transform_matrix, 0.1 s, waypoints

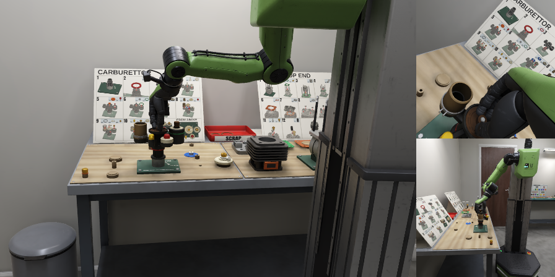R 345 -394 136, 0 2 -100, 41 -91 -1, 10, tips 15 33 125, 24 58 126, 6 58 125, -10 40 66. Base. Camera 220 719 414, -2 -96 -27, -100 1 4
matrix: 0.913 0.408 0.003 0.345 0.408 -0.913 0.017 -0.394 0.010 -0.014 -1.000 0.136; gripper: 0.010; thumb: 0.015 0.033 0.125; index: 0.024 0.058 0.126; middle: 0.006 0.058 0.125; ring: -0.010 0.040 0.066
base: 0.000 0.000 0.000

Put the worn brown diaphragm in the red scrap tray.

matrix: 0.913 0.408 0.003 0.345 0.408 -0.913 0.012 -0.393 0.008 -0.010 -1.000 0.135; gripper: 0.000; thumb: 0.016 0.042 0.123; index: 0.024 0.055 0.125; middle: 0.006 0.055 0.124; ring: -0.010 0.040 0.063
